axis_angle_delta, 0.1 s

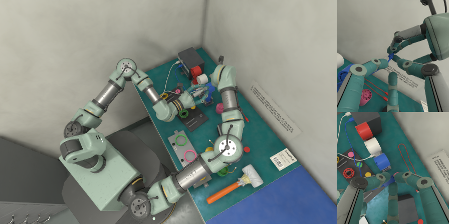R 691 -94 321, 45 27 -85, 22 -96 -19, 10, tips 0 -14 147, 11 6 145, -11 7 146. L 613 -67 316, 96 -27 3, -13 -39 91, 21, tips 0 19 147, 16 -9 147, -16 -9 147. Base. Camera 131 -343 1116, 29 37 -88, 67 -74 -8

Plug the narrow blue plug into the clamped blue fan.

right position: 0.0 0.0 0.0; gripper: 0.0; thumb: -0.1 0.9 -0.4; index: -0.1 -0.1 0.0; middle: 0.8 -1.0 -0.6
left position: 0.6 -0.1 -0.1; rotation: 0.20 0.98 0.01 0.6; gripper: 2.1; thumb: 0.0 0.0 0.0; index: 0.0 0.0 0.0; middle: 0.0 0.0 0.0
base: 0.0 0.0 0.0
